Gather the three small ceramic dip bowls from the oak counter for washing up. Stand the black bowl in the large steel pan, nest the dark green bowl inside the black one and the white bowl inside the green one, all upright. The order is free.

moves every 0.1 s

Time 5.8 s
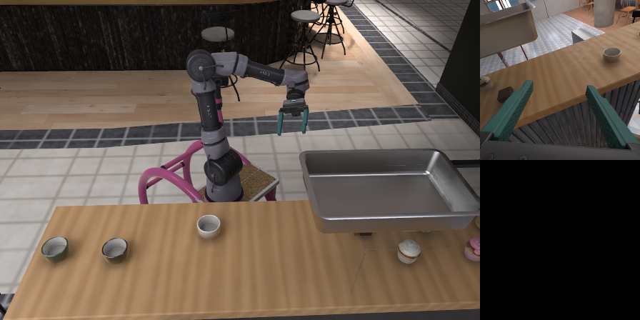C538 R549687523483535408409530527080e465646574

R500499501500500500460
R496500498500500500460
R491500495500500500460
R481501489
R471503483501501500460
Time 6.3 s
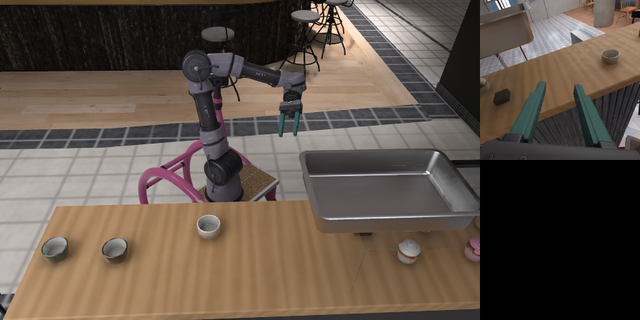C538 R544688519483535408409530528032e461647576

R463504479502503500500
R461505477503504500500
R459505475503505500500
R454505473504506500500
R452505472504506500500e469516508
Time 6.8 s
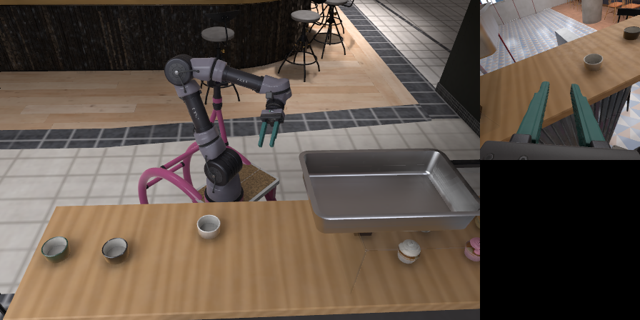C538 R522691506476540412411528537032e445654581

R451506471504506500500e471516507
R451506471504506500500e475516508
R451506471504507500500e479515510
R451506471504507500500
R452506471504507500500
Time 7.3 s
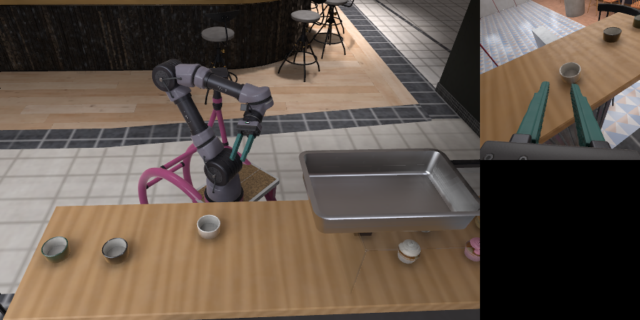C538 R497695491467547418416525548032e432661586

R451506472504507500500
R451506472504507500500e493507506
R451506472505508500500e496504503
R452506472505508500500e500501502
R452507472504507501500e503499501
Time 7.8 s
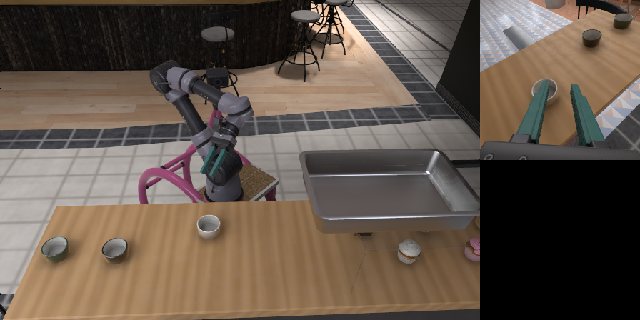C538 R475698477458554427422521560032e429665589

R452507472504507501500e504496498
R452507471504508500500e506493494
R452506471504508500500e508491491
R452506472504507501500e508490488
R452507472505507501500e509489485
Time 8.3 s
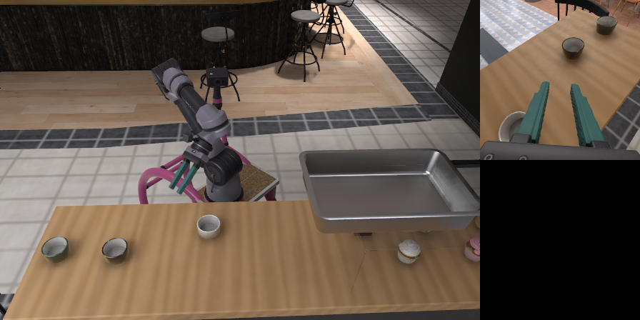C538 R447703461449560438431514571032e431662586

R452508472504507500500e509488481
R453508471504507500500e509487478
R453508472504506501500e509487475
R453508471503506501500e509487472
R454510472503506501500e508488469
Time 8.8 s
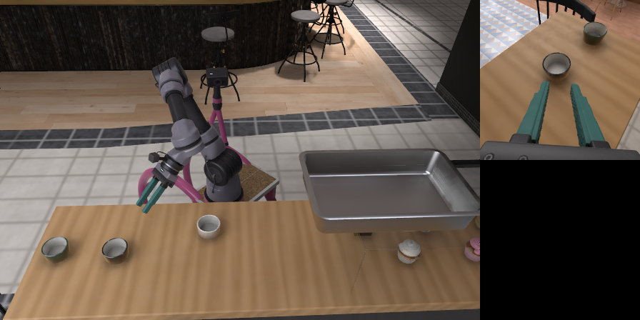C538 R422709447443564449440509580032e435656574

R454511472503505501500e506490467
R457512473502504501500e504492467
R462513476502504500500e501495469
R473512483501503500500e499498474
R483510489e497500483
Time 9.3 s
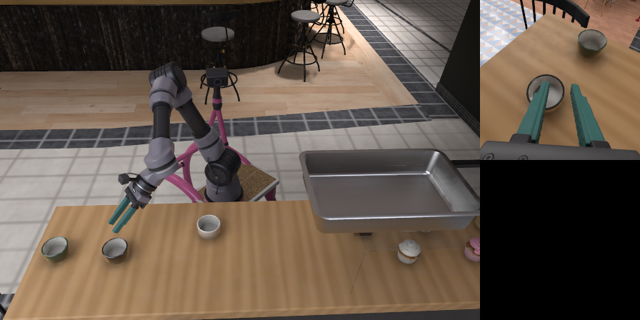C538 R403717435440567456445505584032e436653558

R492506495e498500491
Re499500496
hold
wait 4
R501498503
R501497503
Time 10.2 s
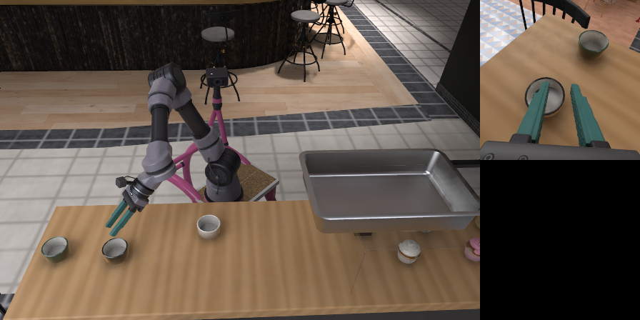C538 R402718434439566456445505584032e436653556

hold
hold
R500500501
R499505501
R497511501
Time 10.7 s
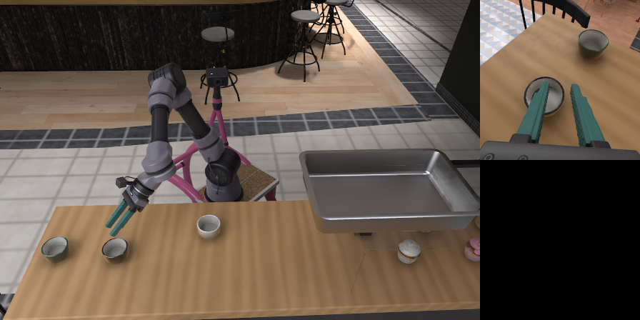C538 R402718434439566456445505584032e436653556

R495520501500501500500
R493526500e491504489
R494526499e489505489
R494522500e490505491
R496516500e493504493
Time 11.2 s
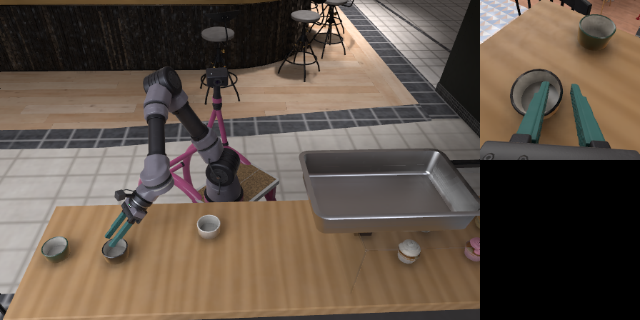C538 R399731433439566457446505584032e432655552

R497512500e494503494
Re496502496
hold
R501499501
R501499501500500500468
hold
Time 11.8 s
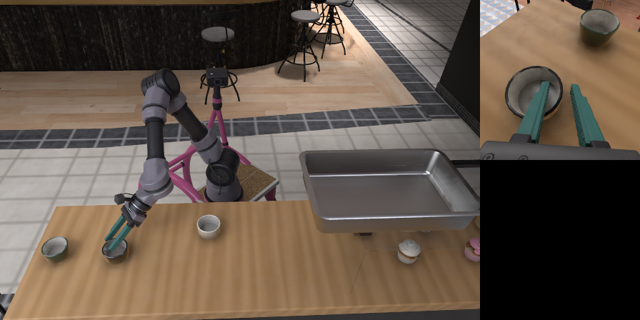C538 R398734433439566457446505584032e430656551

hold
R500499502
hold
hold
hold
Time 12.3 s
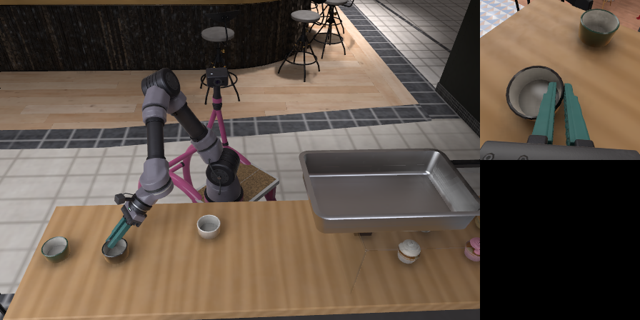C538 R398734433439566457446505584011e430656551

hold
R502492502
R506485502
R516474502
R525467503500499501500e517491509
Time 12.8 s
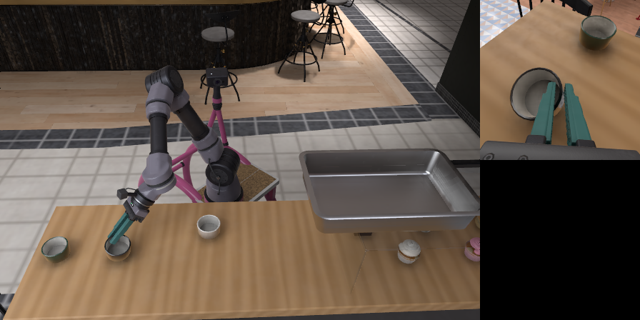C538 R402727433439566457446505584014e434654552

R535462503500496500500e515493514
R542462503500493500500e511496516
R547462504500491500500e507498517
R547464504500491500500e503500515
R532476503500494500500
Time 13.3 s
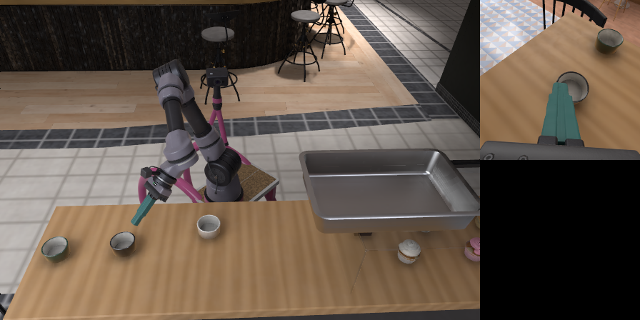C538 R422710434444566450437505577000e439652560

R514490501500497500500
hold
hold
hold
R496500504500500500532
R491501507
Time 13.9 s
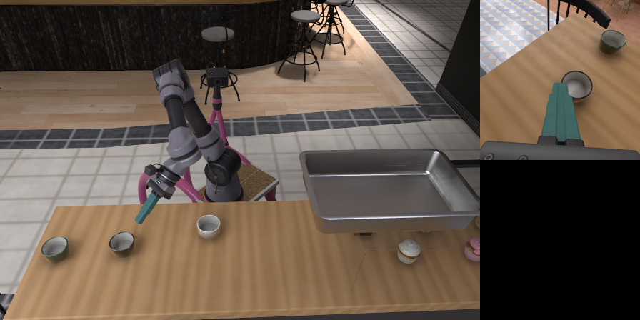C538 R425708434445566449435504575000e439652561

R483504511
R477507513
R470512516e483511516
R468516516e481513516
R470520513
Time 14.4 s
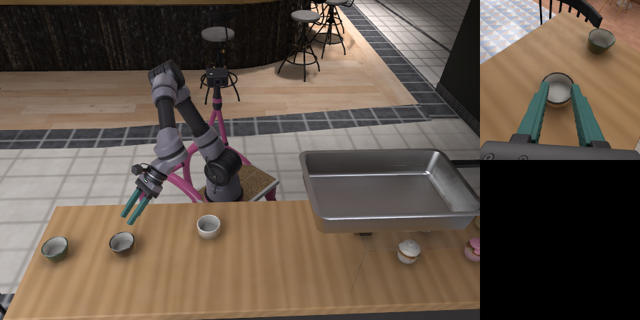C538 R412713440445566449435504575032e432656568

R478521508
R488517503
R494512501500500499500
R498506501
hold
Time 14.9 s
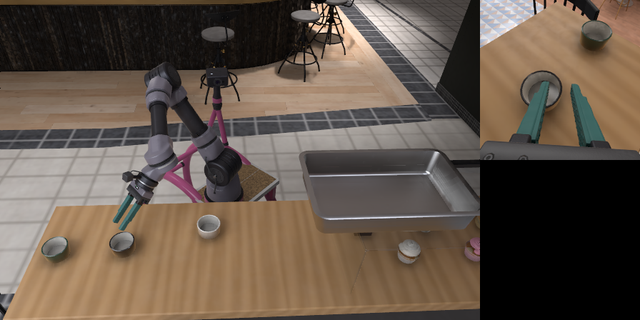C538 R406721442446567449435505575032e429658569

R501499501
hold
R500499501
R498502500
R496507497
R494514495499501501500e495501489
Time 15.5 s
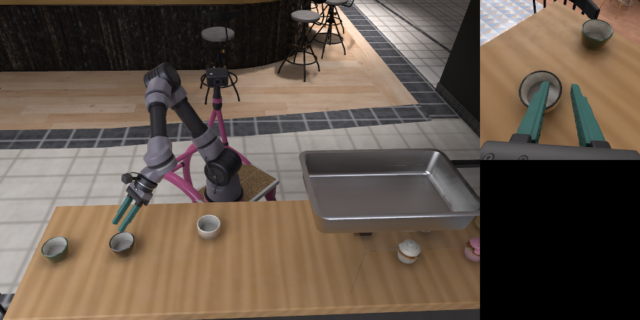C538 R405723441446567449435505575032e428658568

R493519494
R494519495
R496516497
R498512499
R498509499
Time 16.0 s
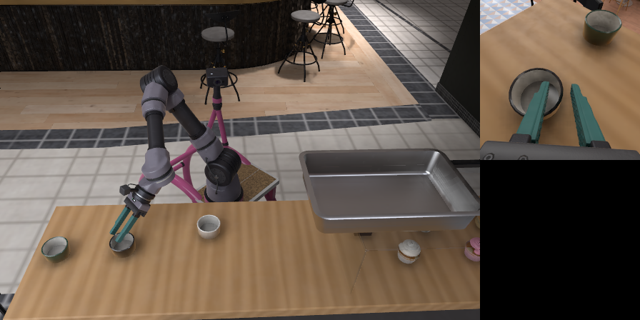C538 R402732438445566449435505576032e426659562

R499505500
hold
hold
R500498502500500500468
hold
hold
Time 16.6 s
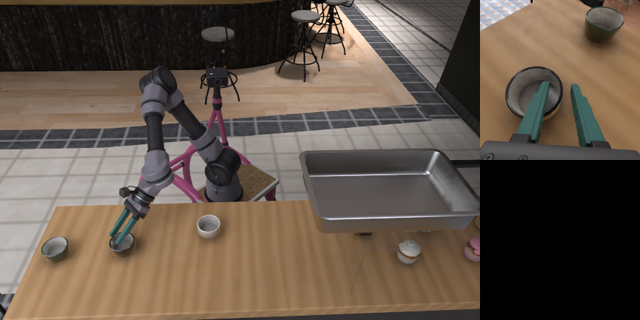C538 R401734438445566449435505576021e426659562

R501499501
hold
hold
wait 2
R502492501
R504484501e502499504
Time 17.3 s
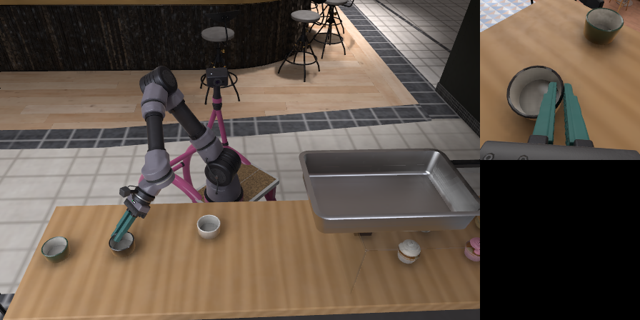C538 R402732438445566449435505576010e426659562

R512473502e507497507
R521465502500499500500e511494508
R532460502500497500500e513493510
R539459502500494500500e510496511
R544461502500492500500e508497510
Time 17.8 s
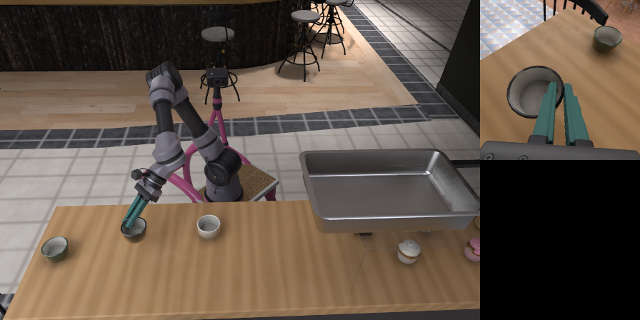C538 R416714438448566446431505572010e431657566

R546462502500491500500e505498508
R548463501499491500500e503499505
R549464501499490500500e502499503
R550465501500490500500e502499500
R549466502500489500500
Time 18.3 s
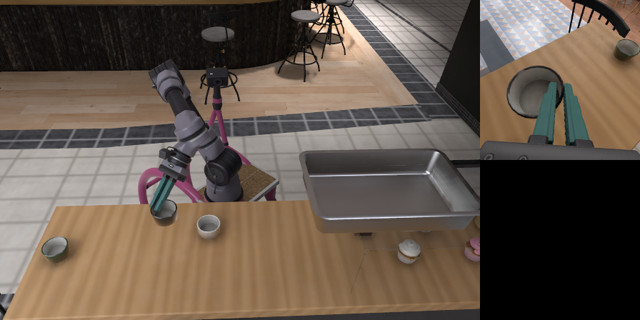C538 R441696438458566438420504559010e433656569

R550466502500488500500
R550466502500488500500
R551467502500488499500
R551467502500488499500e503497489
R551467502500487500500e503496487
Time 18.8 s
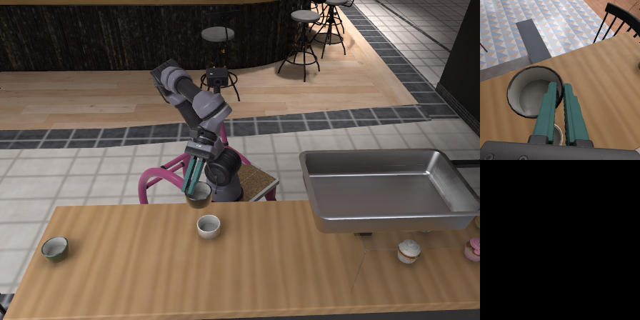C538 R466680438472567431409505541010e435654565

R552468502500487500500e506495486
R552469502499487500500e509494486
R553470502499487500500e511493485
R554472502499487500500e514492484
R555473503500488500500e516492483
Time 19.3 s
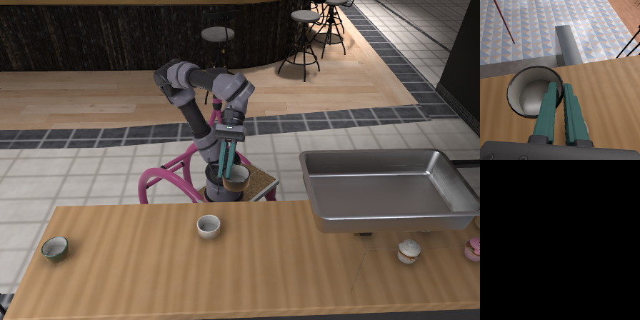C538 R493665438488566426402504519010e440651558

R556475503500488500500
R556477503500488500500
R557480503500488499500
R558482503499488499500
R559485503499488500500
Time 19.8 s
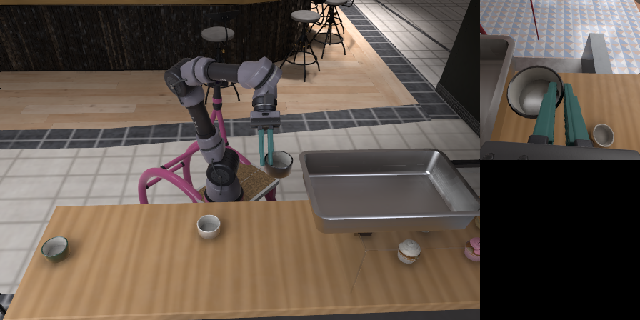C538 R523655439504566425400504499010e452646550

R559489504500489500500
R560493504500489500500
R559496504499490499500
R559500504499491499500
R558504504500492500500
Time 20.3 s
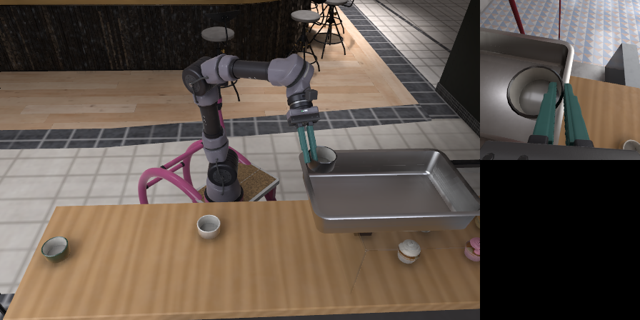C538 R550653440516566427402504483010e469642545

R554507503500493500500
R546508503500495499500
R533506503
R521505502500499500500
R510502501
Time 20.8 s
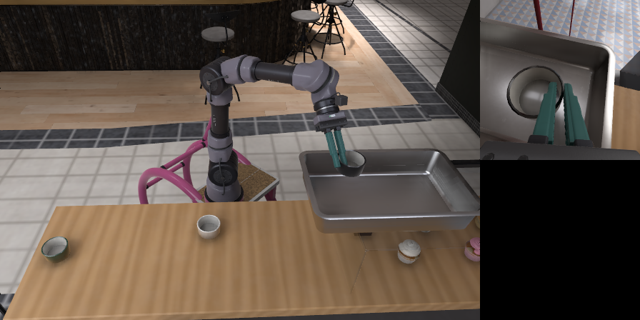C538 R572657440521567429403504475010e484641544

hold
R499498502
hold
hold
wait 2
R498499502
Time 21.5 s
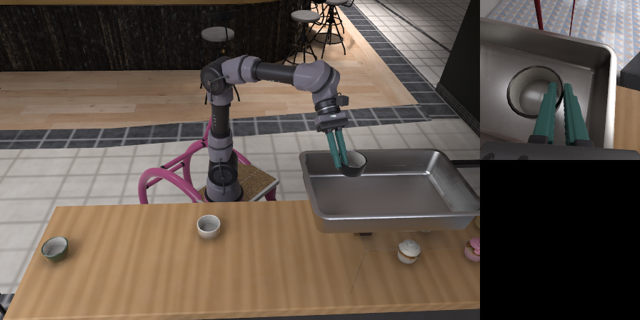C538 R572657440521567429403504475010e485641544

hold
hold
hold
R504499496
R509500490
R517505482499500499500
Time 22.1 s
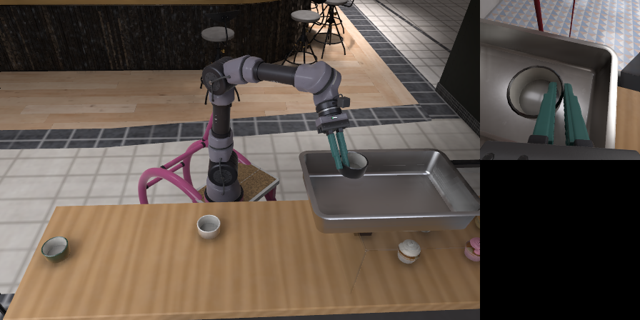C538 R573658438521567429403504476010e488641543

R523509475499499498500
R527519470
R526528470
R519533478
R512533487e518503499
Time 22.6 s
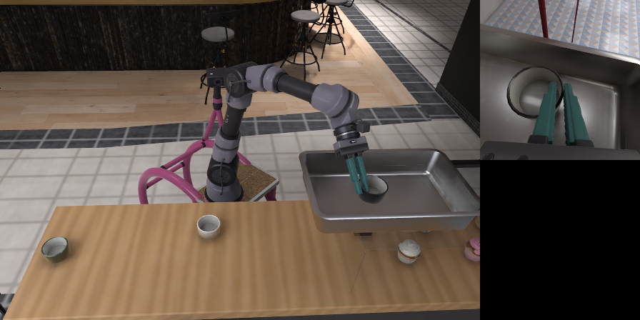C538 R585669424522566428403505475010e506643540

R505526495
R503520499
R499512501
R500508502
R500504502
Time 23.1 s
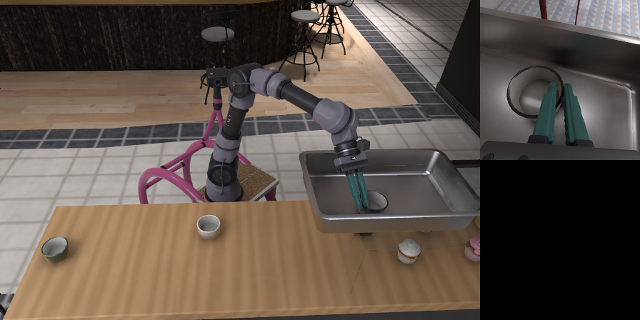C538 R586680422523566428403506475010e508643541

R500503502500500500522
hold
hold
hold
hold
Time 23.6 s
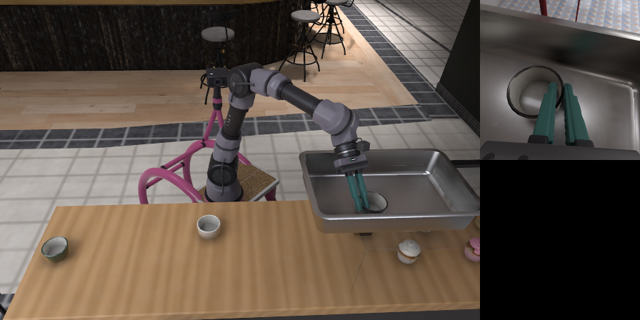C538 R587681422523566428403506475010e508643541

hold
hold
hold
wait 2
R499492502
R498483503
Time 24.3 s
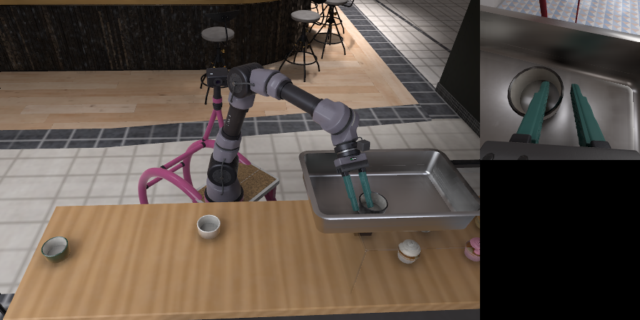C538 R586679422523566428403506475032e508643541

R494471506
R488462509
R473460510500501500500
R460464510500502500500
R448473508500503500500
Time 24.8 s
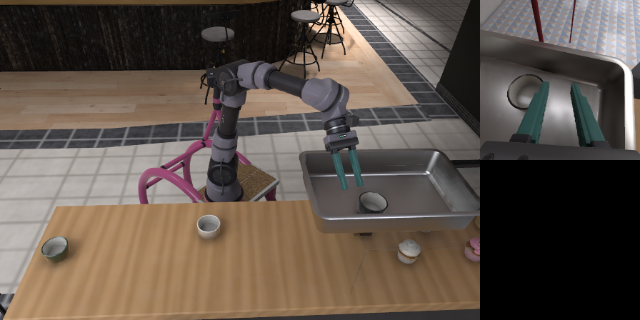C538 R574662426521566428403506476032e499642542

R444481507500505500500
R441488506500506500500
R441493506500506500500
R440498506500507500500
R440502505500508500500e453505505
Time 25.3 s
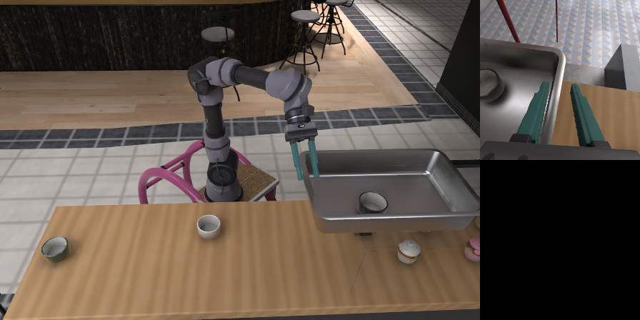C538 R547658428515566426401506485032e474641544

R441505506500508501500
R441507506500508501500
R442509506500508500500
R441510506500509500500
R441512506500509500500
